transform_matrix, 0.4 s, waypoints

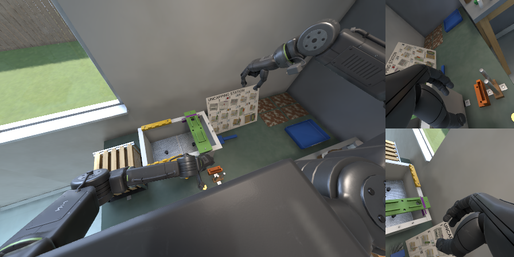R 422 -360 547, 0 0 -100, 82 58 0, 27, tips 12 19 104, 20 59 105, 5 59 105, -8 34 56, -18 33 50. L 268 -143 234, 1 2 -100, -30 95 2, 43, tips 13 -13 104, 20 -71 105, 5 -66 105, -8 -34 56, -18 -33 50. Base. Head -19 57. Camera 118 -25 866, 51 -18 -84, -33 -94 0
right matrix: -0.576 0.818 -0.001 0.422 0.818 0.576 0.004 -0.360 0.004 0.001 -1.000 0.547; gripper: 0.027; thumb: 0.012 0.019 0.104; index: 0.020 0.059 0.105; middle: 0.005 0.059 0.105; ring: -0.008 0.034 0.056; little: -0.018 0.033 0.050
left matrix: -0.954 -0.300 0.008 0.268 -0.300 0.954 0.020 -0.143 -0.014 0.016 -1.000 0.234; gripper: 0.043; thumb: 0.013 -0.013 0.104; index: 0.020 -0.071 0.105; middle: 0.005 -0.066 0.105; ring: -0.008 -0.034 0.056; little: -0.018 -0.033 0.050
base: 0.000 0.000 0.000
head: -0.338 0.999

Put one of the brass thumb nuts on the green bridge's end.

right matrix: -0.576 0.818 -0.001 0.422 0.818 0.576 0.003 -0.360 0.003 0.001 -1.000 0.547; thumb: 0.013 0.019 0.104; index: 0.020 0.058 0.105; little: -0.018 0.033 0.049
left matrix: -0.874 -0.485 0.002 0.212 -0.485 0.874 0.006 -0.134 -0.004 0.004 -1.000 0.071; gripper: 0.041; index: 0.020 -0.065 0.105; ring: -0.008 -0.034 0.055; little: -0.018 -0.032 0.050
base: 0.000 0.000 0.001
head: -0.336 0.999
